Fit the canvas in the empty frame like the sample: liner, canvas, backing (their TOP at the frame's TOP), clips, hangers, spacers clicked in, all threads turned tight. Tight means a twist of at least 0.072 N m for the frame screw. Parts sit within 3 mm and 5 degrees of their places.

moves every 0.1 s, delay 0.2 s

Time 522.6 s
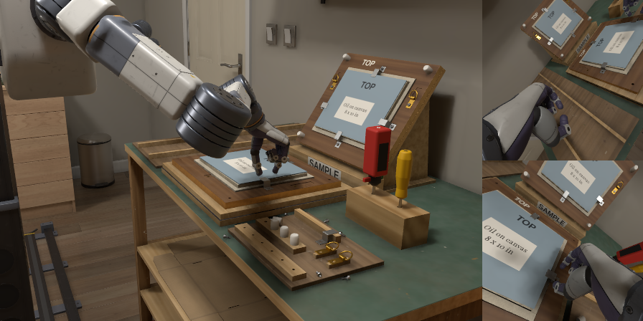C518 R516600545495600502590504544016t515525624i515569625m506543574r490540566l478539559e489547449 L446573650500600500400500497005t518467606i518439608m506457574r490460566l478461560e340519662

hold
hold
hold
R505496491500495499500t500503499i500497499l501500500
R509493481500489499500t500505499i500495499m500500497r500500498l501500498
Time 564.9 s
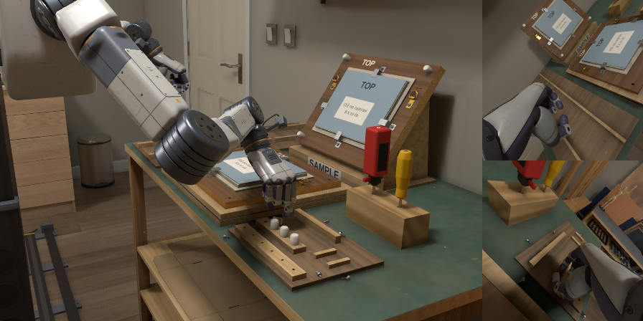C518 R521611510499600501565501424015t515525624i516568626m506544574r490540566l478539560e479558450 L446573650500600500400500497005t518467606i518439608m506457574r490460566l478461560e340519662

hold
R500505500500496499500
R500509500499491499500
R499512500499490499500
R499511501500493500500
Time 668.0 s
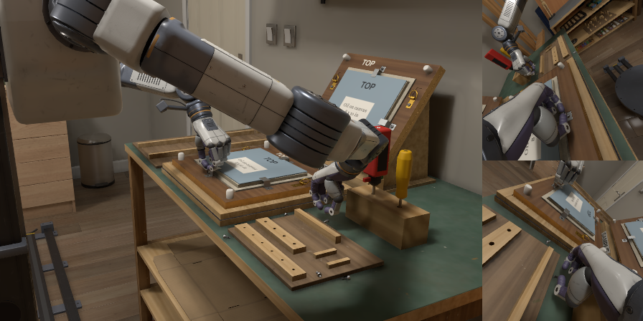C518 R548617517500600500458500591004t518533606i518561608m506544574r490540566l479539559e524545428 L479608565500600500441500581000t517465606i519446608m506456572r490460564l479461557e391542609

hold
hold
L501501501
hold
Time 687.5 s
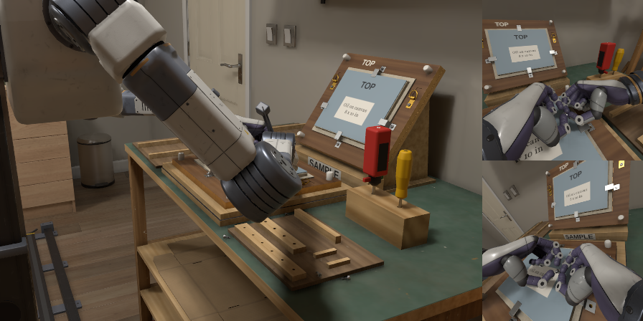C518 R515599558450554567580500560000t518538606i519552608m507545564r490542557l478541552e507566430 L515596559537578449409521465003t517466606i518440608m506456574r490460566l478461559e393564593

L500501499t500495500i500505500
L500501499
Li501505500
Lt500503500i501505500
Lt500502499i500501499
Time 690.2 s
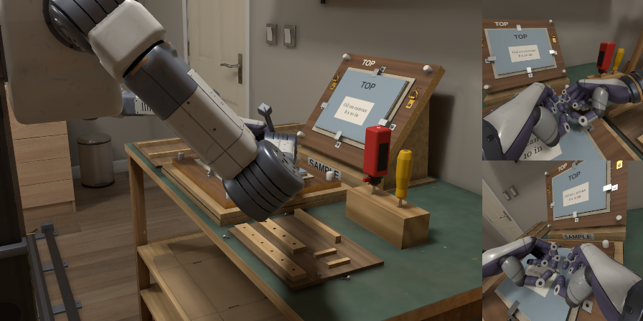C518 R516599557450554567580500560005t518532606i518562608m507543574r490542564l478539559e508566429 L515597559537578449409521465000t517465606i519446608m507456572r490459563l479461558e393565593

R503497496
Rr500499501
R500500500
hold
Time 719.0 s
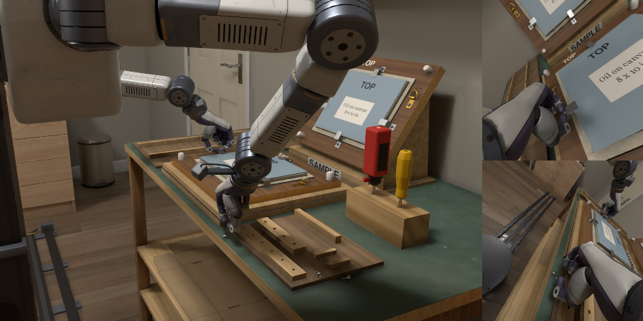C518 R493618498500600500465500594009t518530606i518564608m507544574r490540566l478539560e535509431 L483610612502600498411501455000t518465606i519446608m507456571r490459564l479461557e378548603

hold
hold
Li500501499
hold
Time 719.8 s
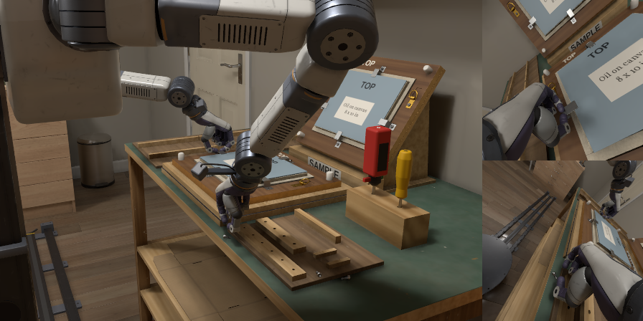C518 R493618498500600500465500594009t518530606i518564608m507544574r490540566l478539560e535509431 L483611612502600498411501455000t518465607i519447607m507456571r490459564l479461557e378549603

R501513500t500505500i500495500 Lt500505500i499495500
L500495500t500502500i499493500m500500501r500500501l500500501
R501503500500500500500i500495500 L500491500i499494500m500500502r500500502l500500502
Ri501495500 L500488500t500499500
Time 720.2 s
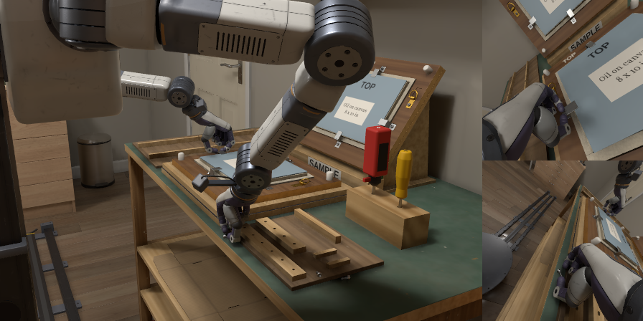C518 R493624498500600500464500593007t518531606i518563608m507544573r490540566l478539560e534515431 L483611612502600498411501455002t518467606i519445608m507456571r490459564l479461557e378549603

Rt500501500i501495500 L500489500t500499500m499500502
Rt500502500i501495500 L501493500r500500501
Rt500503500i500495500
Rt500503500i500496500
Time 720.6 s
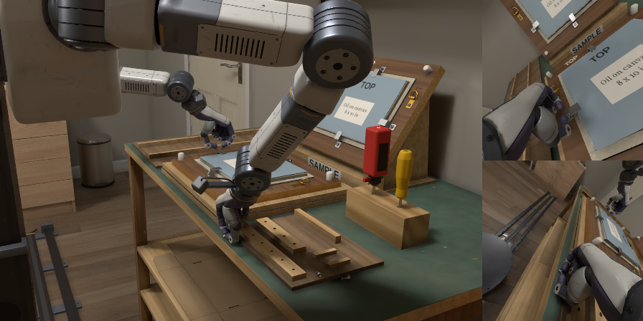C518 R493625498500600500464500593000t518535606i519556608m507544573r490540566l478539560e534515431 L483606612502600498411501455005t518468607i518439608m507456574r490459565l478461559e378547604

Rt500503500
Rt500499500i500499500
Rt500502498i500497498m500500499r500500498l500500499
R501501500i501496498m500500497r500500497l501500497 L501499500
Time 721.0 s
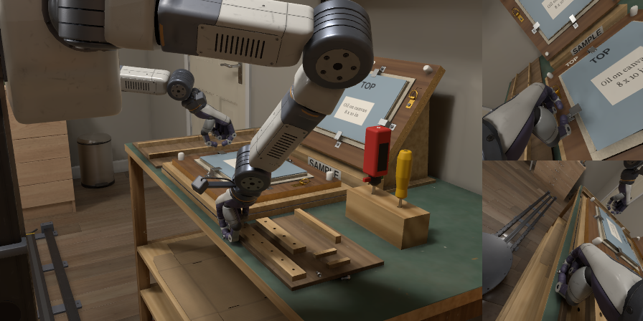C518 R493625498500600500464500593000t518537607i519552608m507544573r490540566l478539560e534515431 L483606612502600498411501455005t518467607i518439608m506456574r490459566l478461559e378546604

R501498500t501504498r500500497 L502492497
R501493500m500500497r500500497l501501497 L505485492499500499500
R501482501t500503499m500500497r500500497 L512483480496499496500
R500471502t500501499i500498499m500500497r500500497l500500498 L519486467492499492500
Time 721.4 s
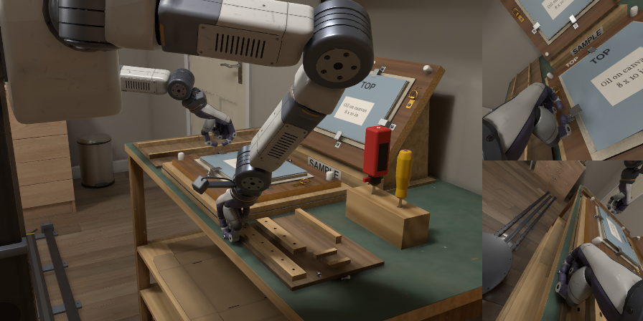C518 R493624498500600500464500593000t518537606i519551608m507544571r490540564l479539557e534515431 L483604611502600498411501455005t518467607i518439608m506456574r490459566l478461559e378546605

R501462504r500501498l500501498 L524491458490498489500
R502460506499501501500l500501499 L525496454488497487500
R506463514499504505500 L527498451488497486500
R510472523499509510500 L527498452488497486500
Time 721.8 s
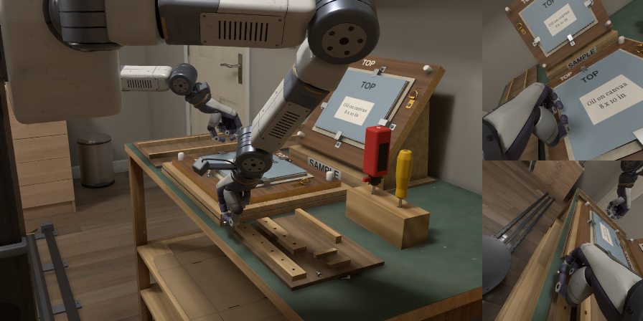C518 R494614499500600500465500594000t518537606i519551608m507544568r490540560l479540554e535505432 L491599599512599489412505453005t518467607i518439608m506456574r490459566l478461559e380551602

R515484536498517517500 L528498452488498486500e511532473
R520494545498522522500 L526499454488498486500e511531470
R522498550499525525500 L524499458490498487500e510529468
R523499550500525525500 L520499465492497490500e509524469
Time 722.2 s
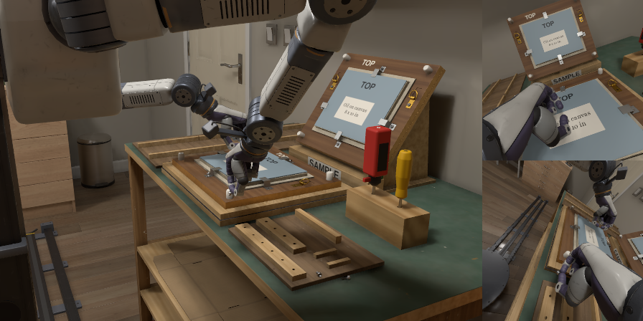C518 R497602508486599499478498597000t518537606i519551608m507544568r490541560l479541554e534493437 L503597578532591473416514448005t518467607i518439608m506456574r490459566l478461559e385565592

R521500548502525525500 L514499474494498493500e507517476
R521500547505525524500t500503500i500497499 L509500483496499495500
R520501546507526524500t500503499r500501500 L504501491498500497500
R520501546509525523500t500504499i501496498m500500499r500501499 L502500497
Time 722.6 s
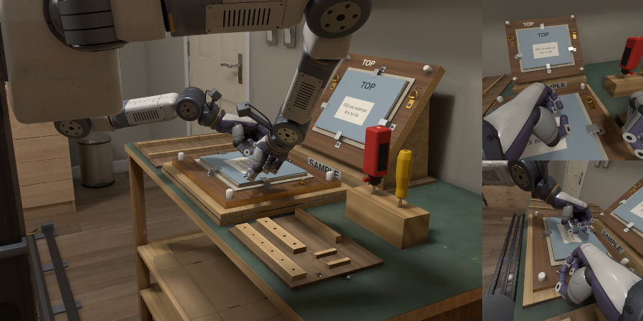C518 R505600530453588510515497599000t518537606i519551608m507544568r490541560l479541554e534500446 L512596562546581463420520443005t518467607i518439608m506456574r490459566l478461559e389575580

R517502540509522520500i501496497m500501498l500500499
R514502533507519516500r499501498
R510502524506515512500t500504498m500500498l500500499
R507501516504510508500
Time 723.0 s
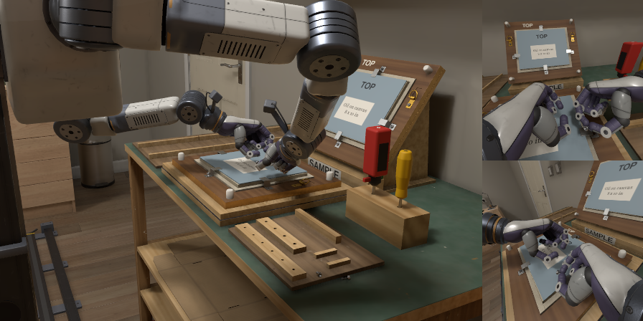C518 R512599550435566538548498588000t518537606i519551608m507544567r490542559l479541554e532518447 L514596560548579462421521443005t518467607i518439608m506456574r490459566l478461559e390576577

R504501507502506504500
Rt500503499
Rt500502499i500497498m500500501
Rm500500502r500500501l501500501
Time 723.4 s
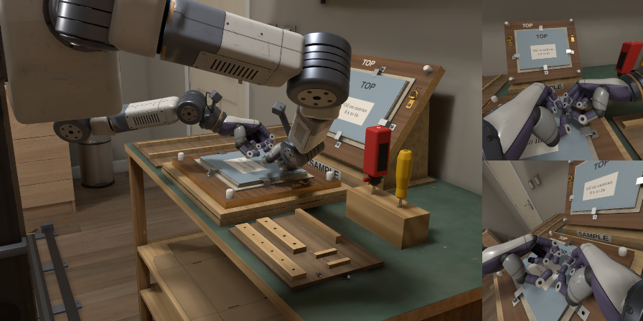C518 R515599558434555551561500579000t518538606i519551608m507544565r490542558l478541553e530528447 L514596560548579462421521443005t518467607i518439608m506456574r490459566l478461559e390576577

R499501500i501497498r500499502
Rm500500502
hold
hold
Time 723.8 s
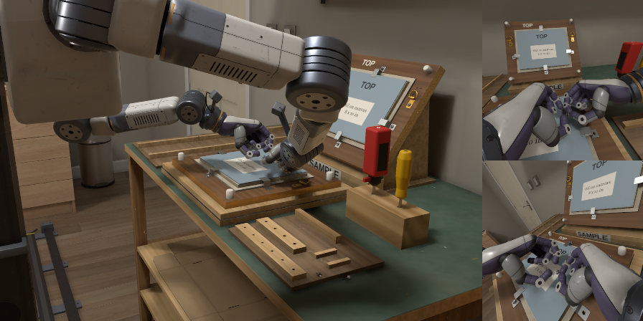C518 R515599558434554552562500578000t518537606i519551608m507544566r490542559l479541554e530528447 L514596560548579462421521443005t518467607i518439608m506456574r490459566l478461559e389576577

L500501499498500497500
L501502497496500495500
L502503497495500495500
L502502497496500496500
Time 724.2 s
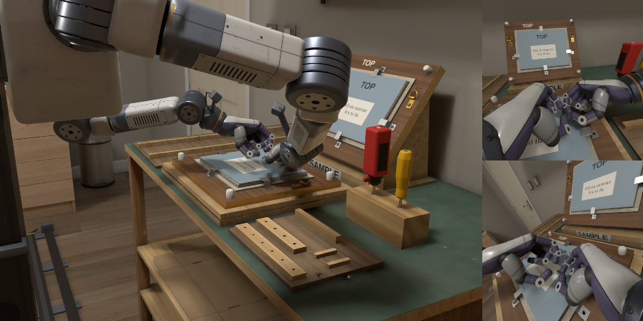C518 R515599558434554552562500578000t518537606i520551608m507544567r490541560l479541554e530529447 L514596560549578461421522443005t518467607i518439608m506456574r490459566l478461559e389576577

L501502498
L501501499499500499500
L501501500
hold
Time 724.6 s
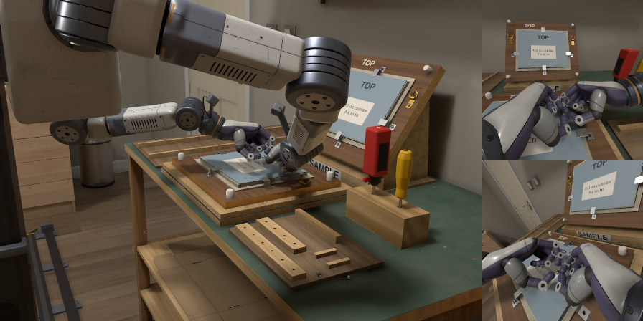C518 R515599558434555552562500578000t518537606i520551608m507544567r490541560l479541554e530529447 L515597559554573457422523442005t518467607i518439608m506456574r490459566l478461559e388577575

hold
Lt500495500i501505500
hold
Li501505500
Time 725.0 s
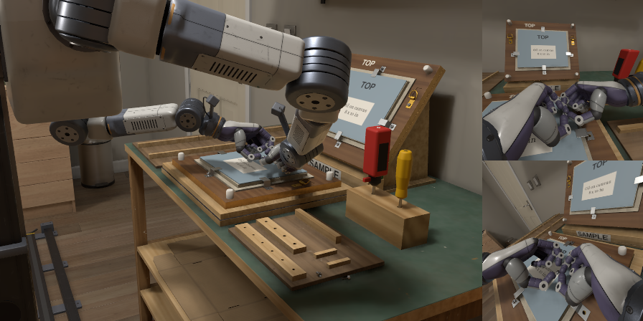C518 R515599558434555552562500579000t518537606i520551608m507544567r490541560l479541554e530529447 L515597559554573457422523442005t518467607i518439608m506456574r490459566l478461559e388577575

Lt500503500i500505500
Li500505500
Lt500502499i500500499
Lt500498499i500500499m500500499r500500499l500500499
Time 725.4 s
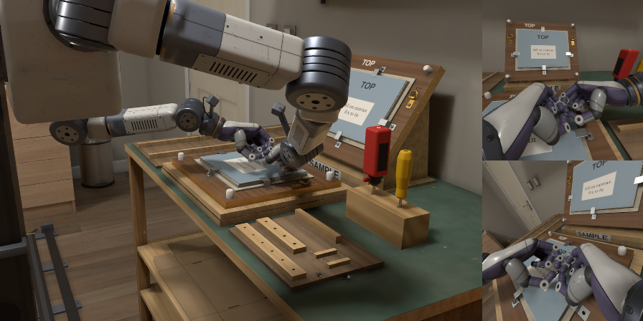C518 R515599558434554552562500578000t518537606i520551608m507544567r490541560l479541554e530528447 L515597559554573457422523442000t517465607i519445608m506456574r490459566l478461559e388577575

Lt500495500i500503500m501500500r500501500l501500500
Lm500500501
Lt500499499i500500499m500500501
Lm500500499r500499499l500500499
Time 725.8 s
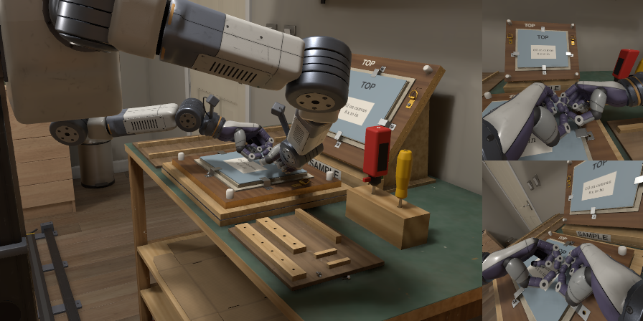C518 R515600558434555552562500578000t518537606i520551608m507544567r490541560l479541554e530529447 L515597559554573457422523442000t517465607i519447609m507456574r490460566l479461559e388577575

Lm500500498r500499498
Lt500498499i500502500m500500497
Ll500500499
Lr500500499
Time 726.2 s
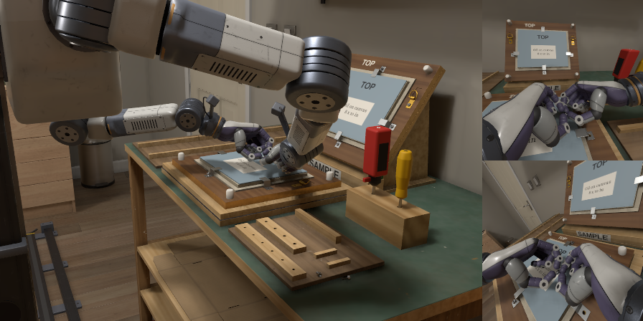C518 R515599558434554552562500579000t518537606i520551608m507544567r490541560l479541554e530528447 L515597559554573457422523442000t517465606i519446607m506456573r490460565l479461558e388577575

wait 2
Lt500499500i500501500
Lt500500499i500500499
Lt500502500i500498500
Lt500505500i499495500
Lt500504500i499494500
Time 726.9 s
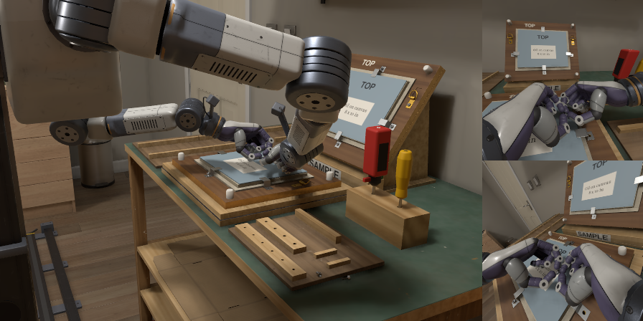C518 R515599558434554552562500579000t518537606i520551608m507544567r490541560l479541554e530528447 L515597559554573457422523442000t517465606i519446608m507456571r490460564l479461558e388577575

Lt501500500i499495500m500500501r500500501l500500501
Lm500500502r500500502
Ll500500502
Lt500499500m500500502
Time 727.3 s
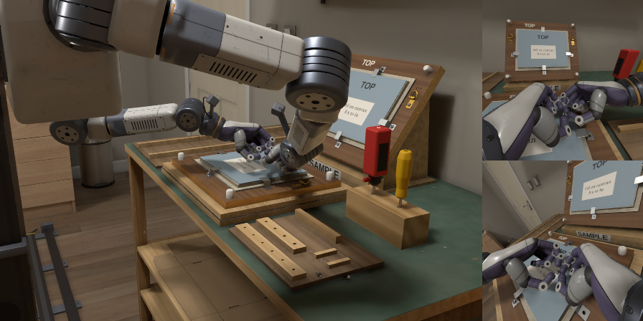C518 R515599558434555552562500579000t518537606i520551608m507544567r490541560l479541554e530529447 L515597559554573457422523442005t517468606i518440608m506456572r490460564l479461558e388577575

L501501499
Lt500495500i501505500
hold
Lt499500500i501506500
Lt500502500i501506500
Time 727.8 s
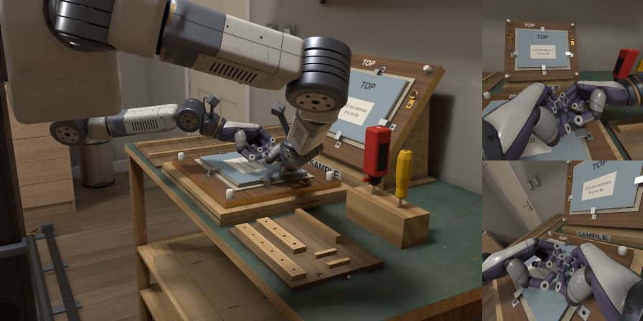C518 R515600558434555552562500578000t518537606i520551608m507544567r490541560l479541554e530529447 L515598558554573457422523442001t518465607i518442608m507457574r490460566l478461560e388577575

Lt500501499i500501499
Lm500500499r500500499l501500499
Lt500497499i499500499m500500498l501500498
L500500500t500498500i500501500r500500498
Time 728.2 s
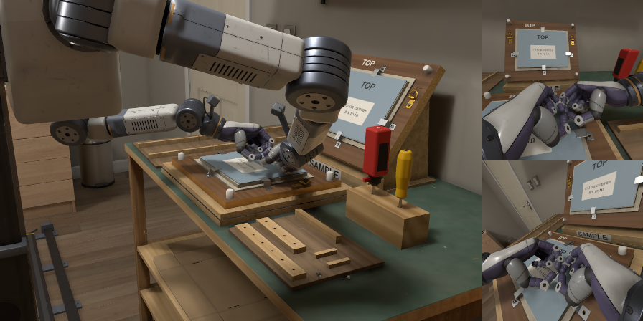C518 R515599558434554552562500579000t517537606i520551608m507544567r490541560l479541554e530529447 L515598558554573457422523442000t517466606i519447608m507456574r490460566l478461560e388577575

Lm500500498l500500499
hold
hold
hold
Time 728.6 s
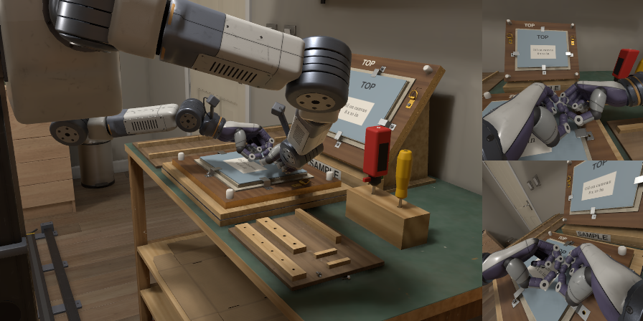C518 R515599558434554552562500578000t517537606i520551608m507544567r490541560l479541554e530528447 L515598558554573457422523442000t517465606i519446608m507456572r490460564l479461558e388577575

Rt501501500i500498499
Rt501500500i500499500
Rt500498500i500502500
Rt500495500i500505500
Rt499492500i499512500m500500502r500500502l500499501
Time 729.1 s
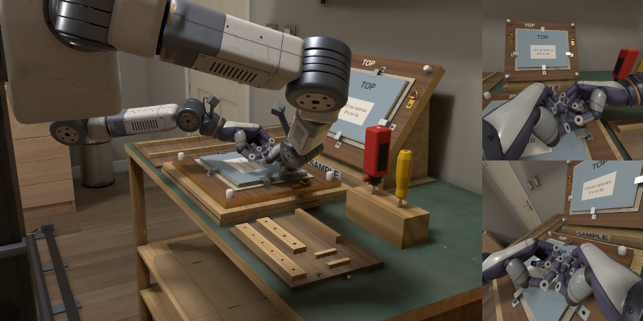C518 R515599558434554552562500579000t518537606i520551608m507544567r490541560l479541554e530528447 L515598558554573457422523442000t517465606i519446608m507456571r490460564l479461558e388577575

Rt500497500i499509500m500500504r500499503l500498503
Ri499505500m499500505r500498503l500499504
Rm499500504r500499503l501500504
R501500499l501500502
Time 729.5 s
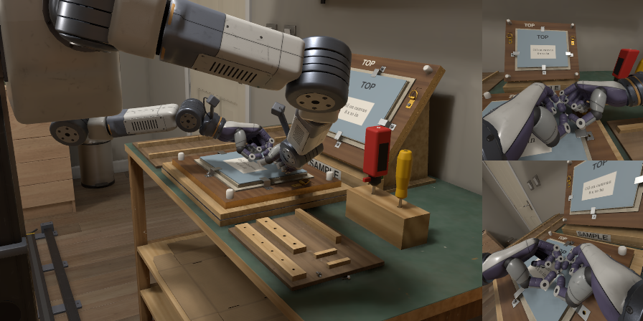C518 R515599558434554552562500579006t518531606i519561608m507544570r490540562l478539556e530529447 L515598558554573457422523442000t517465606i519446608m507456571r490460564l479461558e388577575

R503501497m500500502r500500502
R506500496r500500502l500500501
R508497494
R508494494
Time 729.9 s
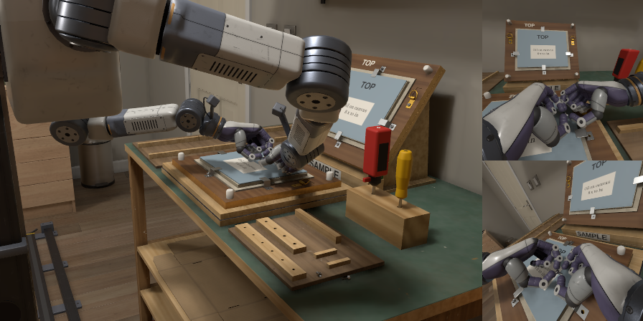C518 R516600557434555552562500579005t518532606i518562608m506544574r490540565l479539559e530528446 L515598558554573457422523442000t517465606i519446608m507456571r490460564l479461558e388577575

R506494495
R504496497
hold
hold
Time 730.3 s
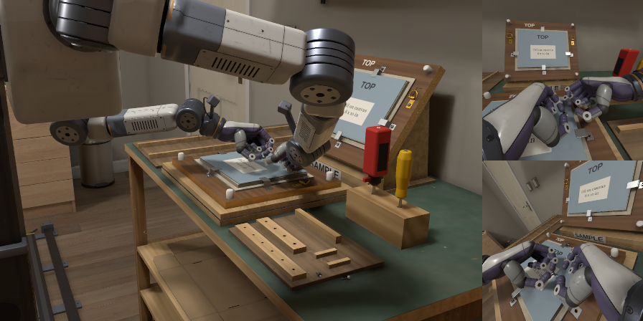C518 R518598555434554552562500578005t518532606i518562608m506544574r490540566l478539560e531525445 L515598558554573457422523442000t517465606i519446608m507456571r490460564l479461558e388577575

hold
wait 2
R503500486497501497500t500496500i499504500 L497500513504506503500
R507500471494503494500 L494500527509514506500
R512500459491506491500 L492501541513520510500
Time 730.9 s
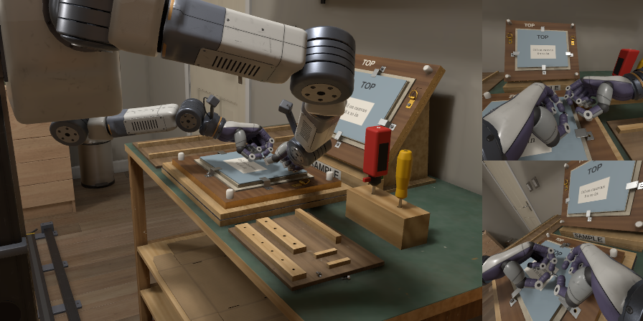C518 R519597555434555552562500579005t518532606i518562608m506544574r490540566l478539560e531525445 L515598558554573457422523442000t517465606i519446608m507456571r490460564l479461558e388577575

R512501453490506490500 L490502547514523512500
R513501448489506489500 L489501553516524512500
R514501446489507489500 L487500556517524510500
R514501443488507489500 L486500557519526509500
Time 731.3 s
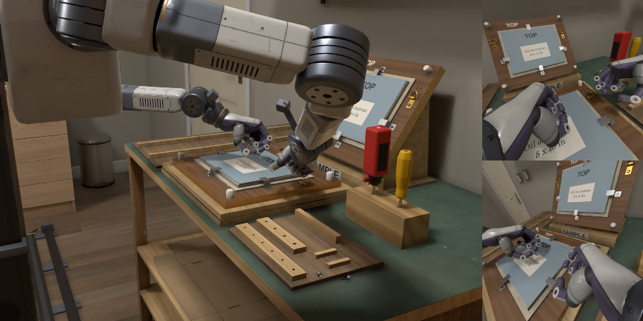C518 R523598540445567549567501574011t518529606i518566608m506544574r490540566l479539560e532523428 L511599573533585459408520467000t517465606i519446608m507456571r490460564l479461558e392556600

R514502442487507489500e490488455 L485501557520527507500
R516501441486507488500e489483458 L486502558520528506500
R516502440486507489500 L486503556520526504500
R516502440486507489500 L487505549517522502500
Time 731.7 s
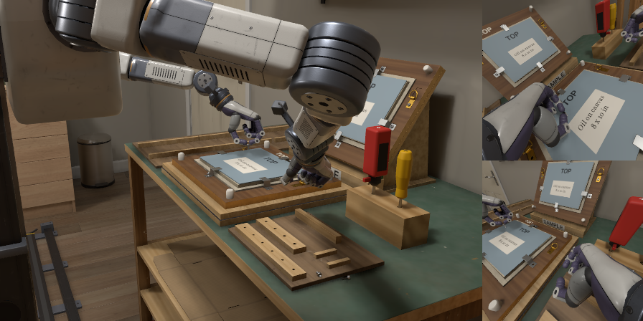C518 R530599516462583541575501566011t518528606i518566608m506544574r490540566l479539560e529521407 L504600597509597476401510506000t517465606i519446608m507456571r490460564l479461558e396539611

R516503440486507490500 L489511538512514501500
R516502441486507490500e482487467 L493514524506508501500
R516503441486507491500e482486470 L497514511
R516505443486507491500 L499512504501501500500
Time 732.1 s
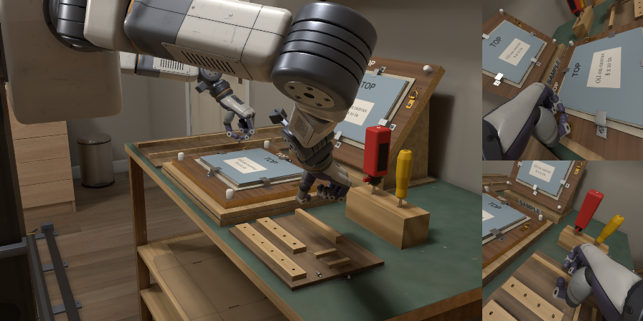C518 R538600490480594526582501557011t518528606i518566608m506544574r490540566l479539560e522515390 L499602619501600498407501537000t517465606i519446608m507456571r490460564l479461558e400537612

R514510447487506492500 L500509500
R511516457489505494500 L500505500
R508522470493503496500
R506526482496502498500
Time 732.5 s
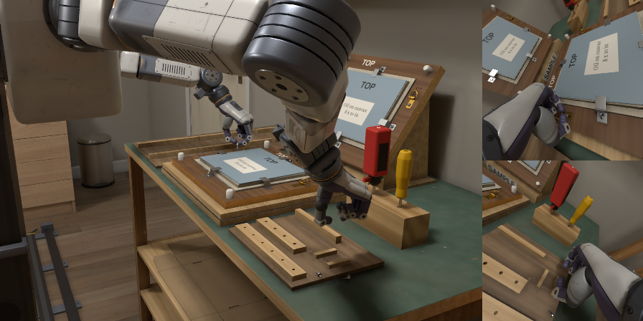C518 R545603466495599509587500549011t518528606i518566608m506544574r490540566l479539560e514512379 L498607622500600500408500540000t517465606i519446608m507456571r490460564l479461558e401539611

R504526488497501499500 L501500500
R503521492498501499500
R501515495e504503505
R500510497e503502504
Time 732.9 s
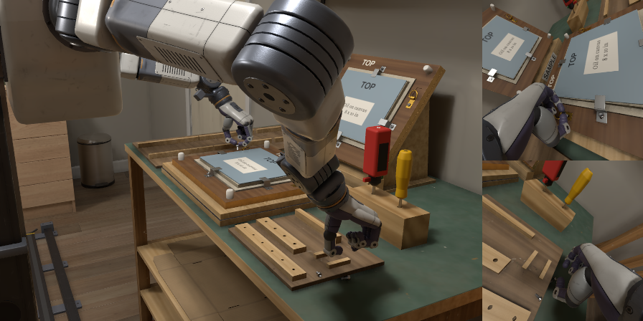C518 R548613455499600501589500546011t518528606i518566608m506544574r490540566l479539560e513515378 L498608622500600500408500540000t517465606i519446608m507456571r490460564l479461558e401540611

R501504498
hold
hold
hold
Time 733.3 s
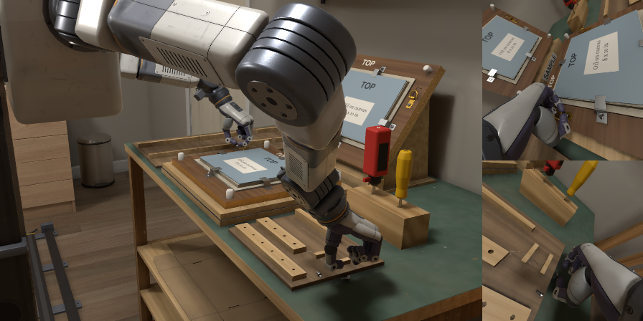C518 R549617454500600501589500545011t518528606i518566608m506544574r490540566l479539560e514517379 L498608622500600500408500540000t517465606i519446608m507456571r490460564l479461558e401540611

hold
L499501500
L499503500
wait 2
L500500501
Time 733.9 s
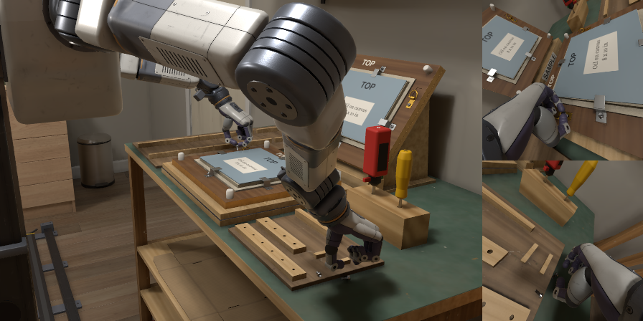C518 R549617454500600501589500545011t518528606i518566608m506544574r490540566l479539560e514516379 L497608622500600500408500540000t517465606i519446608m507456571r490460564l479461558e401540611

L501501501
hold
L501501500
L500502500
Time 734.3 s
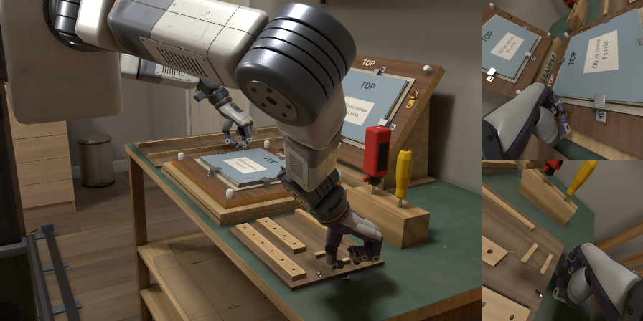C518 R549617454500600501589500545011t518528606i518566608m506544574r490540566l479539560e514516379 L498609622500600500408500540000t517465606i519446608m507456571r490460564l479461558e402540611

L501502500
L500502500
L500502500
L500502500
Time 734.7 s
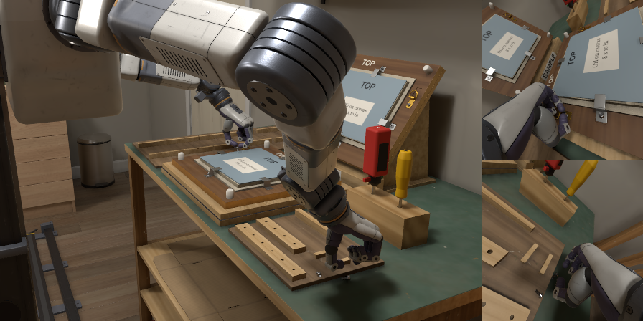C518 R549617454500600501589500545011t518528606i518566608m506544574r490540566l479539560e514516379 L498609622500600500408500540000t517465606i519446608m507456571r490460564l479461558e402540611

L500502500
hold
L500501500
hold
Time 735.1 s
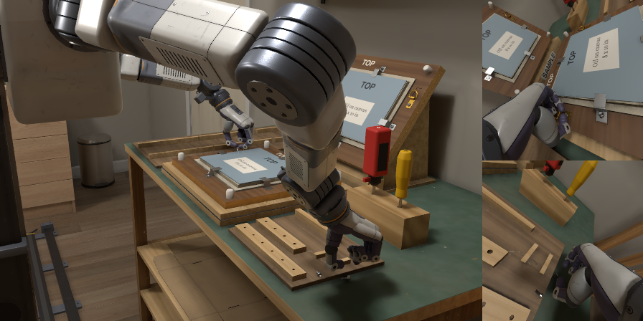C518 R549617454500600501589500545011t518528606i518566608m506544574r490540566l479539560e514516379 L498610622500600500408500540000t517465606i519446608m507456571r490460564l479461558e402541610

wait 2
R500507501499500500500
R500514501 Lt500499500i500501500
R500516500 Lt500502500i500498500
R500514500 L500499500t500505501i500495500
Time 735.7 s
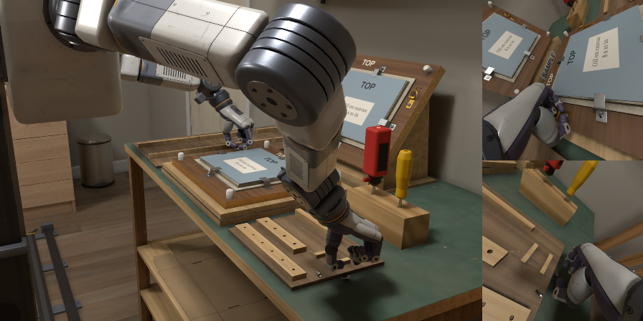C518 R549618454500600500589500545011t518528606i518566608m506544574r490540566l479539560e514517379 L498610622500600500408500540000t517465606i519446608m507456571r490460564l479461558e402541610

R500510500500500499500 L500494500t500504500i499493500
R500506500t500505500i501495500 L500489500t500501500m500500502r500500501l500500501
L500483499t500498500i499497500r500500502
Ri501494500 L501480494500499500500l500500501
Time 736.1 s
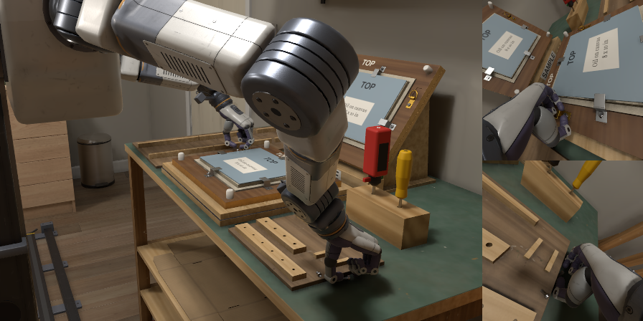C518 R549624454500600500589500545011t518528606i518566608m506544574r490540566l479539560e515520382 L498610622500600500408500540005t517469607i519442608m507456571r490460564l479461558e402541610

R500500500i500495500 L505480481495493500500t500499500m500500501l500500501
Ri500497500 L509482465489486499500e491493503
Rt500499499i500498498m500500499r500501499l500500499 L512488453483479497500e489497501
Rt500501498i500497498m500500497r500500497l501500497 L513494445480474496500
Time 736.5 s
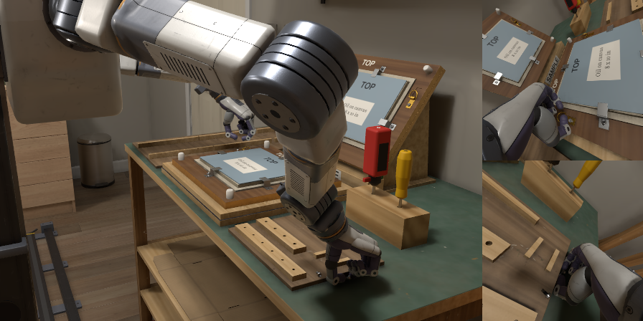C518 R549624454501600500589500545004t518533607i518560609m506544574r490540566l479539560e515521382 L499602618500600497407501536004t517467607i518439608m507456573r490460565l479461559e400538612

L512499443479473495500
Rt500503499i500496499m500500497r500500497l501500497 L512499445480474493500e488519491
Rt500502500i500498500m500500497r500500497l500500498 L512499445480475491500e486537480
Rt500501500m500500497l500500498 L511498447482475490500e484552468
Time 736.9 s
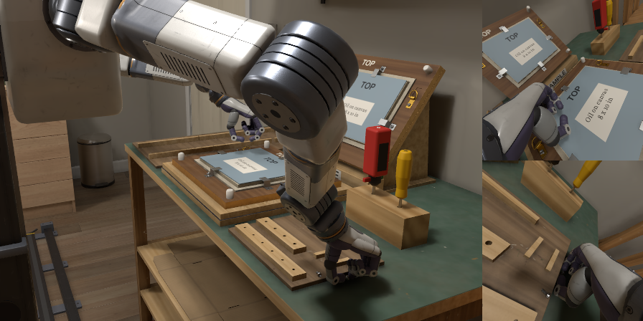C518 R549625454500600500589500545002t518533605i519557607m506544572r490540564l479539557e515521382 L505598596511596474401512501004t517467607i518439608m507457574r490460566l478461559e395538612

Rm500500497r500501498l500501498 L510499450484476489500e485560456
Rl500501499 L509499455486478489500e487563444
Rt501502500i500497499 L507499463488481491500e490556440
Rr500501500 L505500473492485493500e493542447
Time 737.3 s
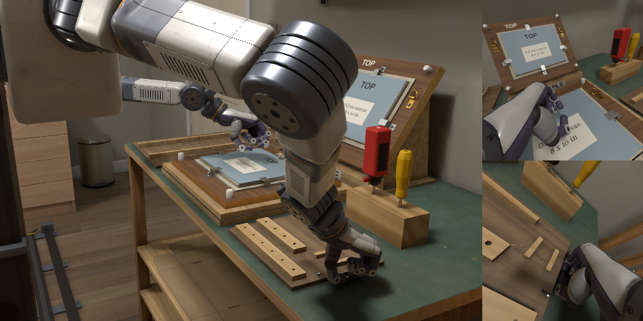C518 R549624454501600500589500545001t517534606i519557607m506544568r490540561l479540555e515521382 L510597573536584458409521463004t517467607i518439608m507457574r490460566l478461559e390557599

Rm500500501 L504501484495491496500e497525463
Rt501502499 L502501493498496498500e499511482
Ri500498499
hold
